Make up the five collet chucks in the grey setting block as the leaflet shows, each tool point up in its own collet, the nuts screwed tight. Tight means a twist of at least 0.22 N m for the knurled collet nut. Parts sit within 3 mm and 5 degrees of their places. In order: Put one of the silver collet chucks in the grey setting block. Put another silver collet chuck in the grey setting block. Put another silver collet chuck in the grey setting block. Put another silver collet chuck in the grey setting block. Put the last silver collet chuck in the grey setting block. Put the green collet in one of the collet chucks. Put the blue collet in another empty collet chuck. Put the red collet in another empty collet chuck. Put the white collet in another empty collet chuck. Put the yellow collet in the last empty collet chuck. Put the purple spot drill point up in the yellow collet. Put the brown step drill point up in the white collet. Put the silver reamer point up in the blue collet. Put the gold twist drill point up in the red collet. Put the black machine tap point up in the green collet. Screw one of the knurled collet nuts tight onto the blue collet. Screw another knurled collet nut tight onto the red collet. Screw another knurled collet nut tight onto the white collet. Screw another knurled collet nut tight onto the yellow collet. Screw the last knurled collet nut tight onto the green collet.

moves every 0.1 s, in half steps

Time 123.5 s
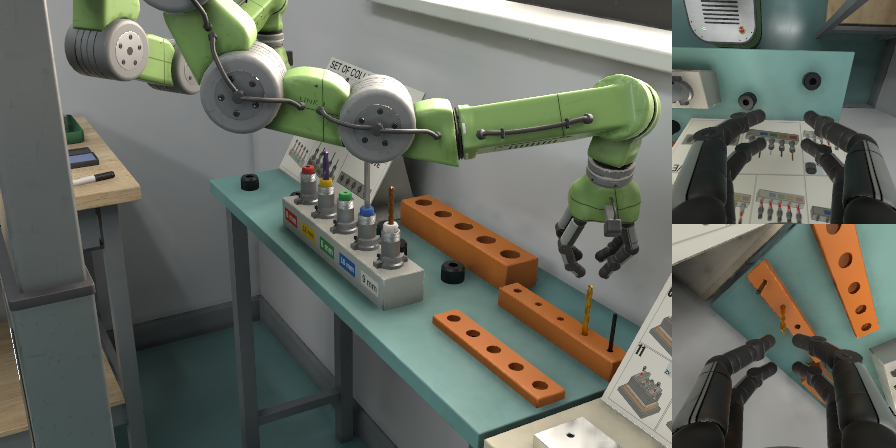C523 R589622510503597526401500512018t518483647i518517646m482517646r482484646e509564497 L462612679501600500455500589042t518529646i518471647m482471646r482529646e423572616

hold
R499498502
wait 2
R497498500
hold
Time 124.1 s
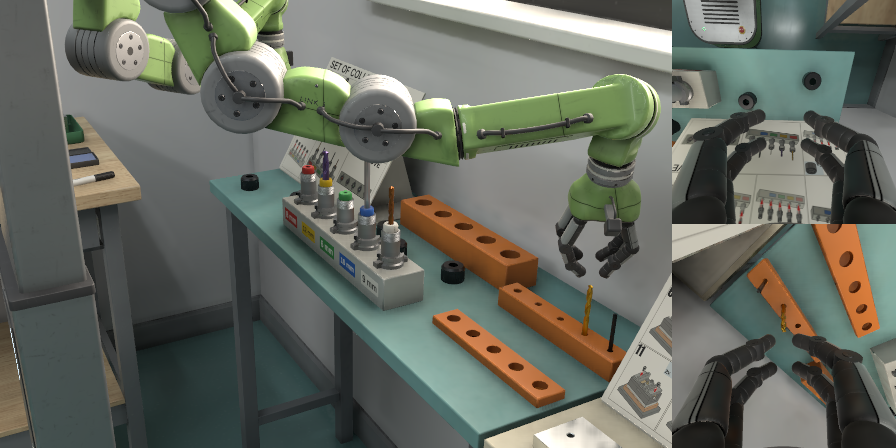C523 R589622511503597526401500512018t518483647i518517646m482517646r482484646e509564498 L462612679501600500455500589042t518529646i518471647m482471646r482529646e423572616

hold
R497510500e502514501
R497522500e502518501
R497530500e502512501
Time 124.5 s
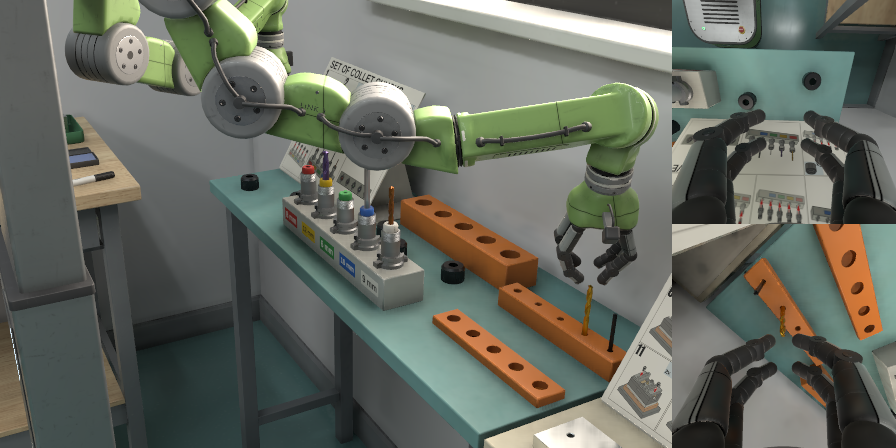C523 R589625511503597526401500512018t518483647i518517646m482517646r482484646e509567498 L462612679501600500455500589042t518529646i518471647m482471646r482529646e423573616

R500530500
R497532500
R496524499
R497512500
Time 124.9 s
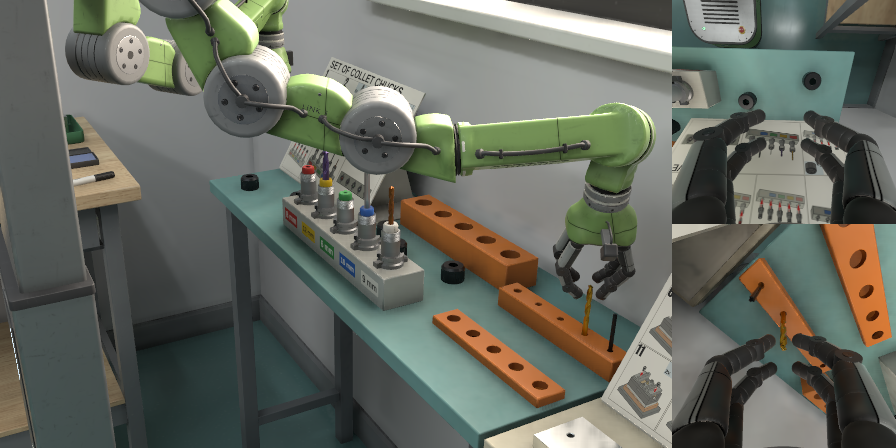C523 R589632511503597526401500512018t518483647i518517646m482517646r482484646e509568498 L462612679501600500455500589042t518529646i518471647m482471646r482529646e423572616

hold
R498498499
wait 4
R496498499
hold
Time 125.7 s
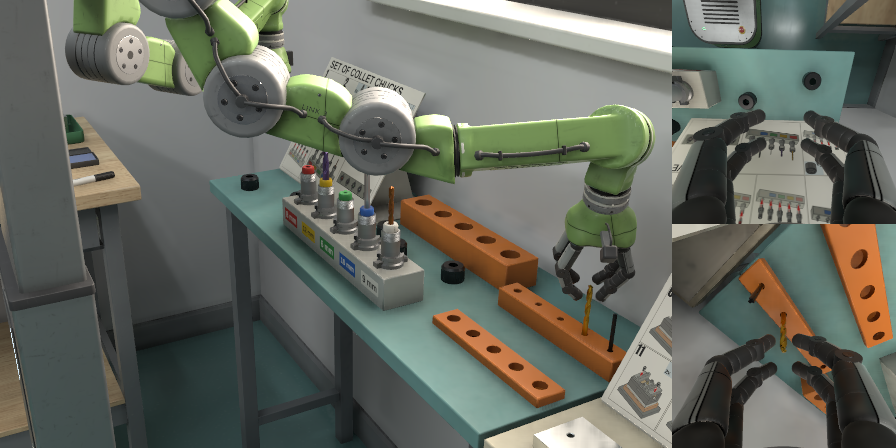C523 R589632511503597526401500512018t518483647i518517646m482517646r482484646e509569498 L462612679501600500455500589042t518529646i518471647m482471646r482529646e423572616

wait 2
Rt500505500i500495500m500495500r500504500
hold
Rt500505500r500504500
Rt500505500i500495500m500495500r500504500
